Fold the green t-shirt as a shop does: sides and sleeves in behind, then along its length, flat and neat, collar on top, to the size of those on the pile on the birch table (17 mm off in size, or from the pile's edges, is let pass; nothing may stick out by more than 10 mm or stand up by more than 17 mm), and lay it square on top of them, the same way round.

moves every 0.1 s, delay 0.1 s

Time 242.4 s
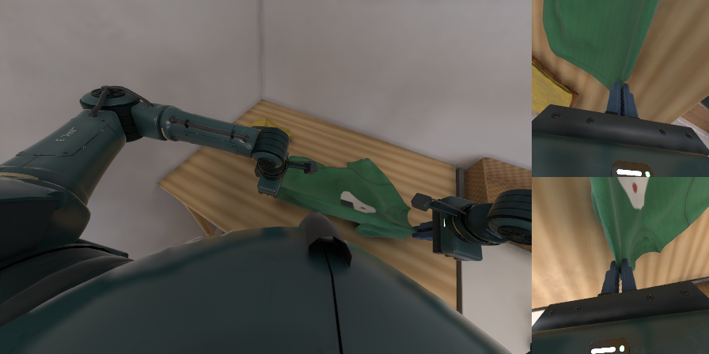C553 R596610291509597525530474592006e636535221 L508610325508596525470526408003e429550324 E514553

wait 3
L500503500499500500500
R500501499 L500505500497500501500
R499501499499500501500 L499507500496499501500
R499501499 L500508500496499501500
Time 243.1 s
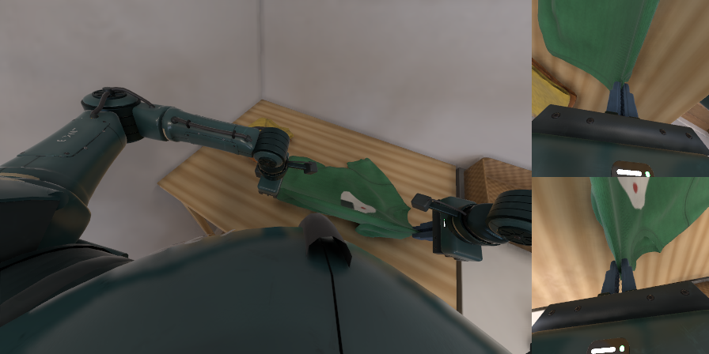C553 R595610291508597524530474592006e636535221 L508611325507597522470524408003e429550324 E514553

R499501499 L500509500495500502500
R499501498499500500500 L500510500494500502500
R499501498 L500510501494500502500
R499502499 L500509502494500502500
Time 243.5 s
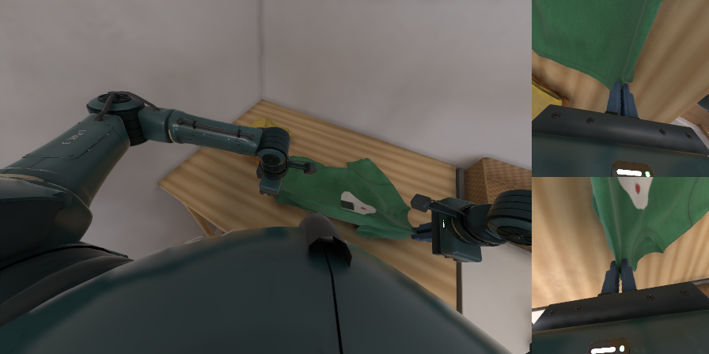C553 R595611290508597523530476592006e636535221 L507616325505599515470515406003e430552323 E514553

R498502499499500501500 L502509504494500502500
R498501499 L503510507493500502500
R499501499499500500500 L503509509493500502500
R499502498499500500500 L502507509494500502500
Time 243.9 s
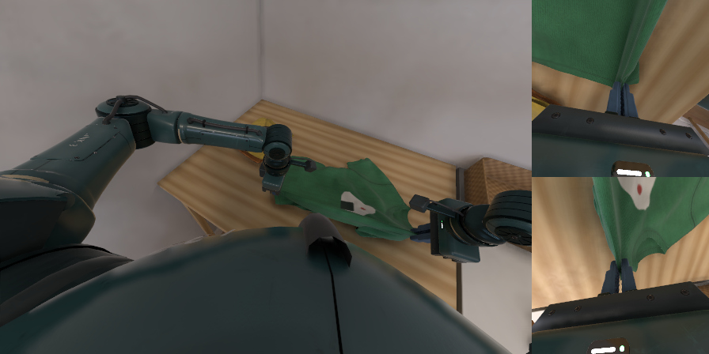C553 R594611290507597522530477592006e636535222 L508620328502600504469505405003e432554323 E514553

R499502498499500501500 L503506509495500502500
R499501498499500501500 L503505508495500502500
R499501499 L502504507496500502500
R499501499499500500500 L502503507496500501500
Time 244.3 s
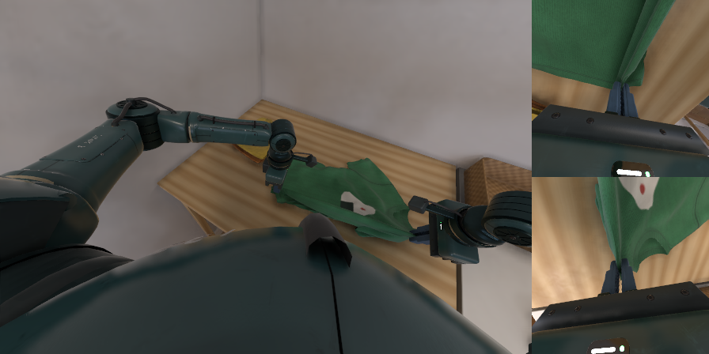C553 R594612289506598521530478593006e636535222 L510622331499600496469496405003e436555324 E514553

L502503507497500501500
L501502505498500501500
R500500500 L500501502
hold
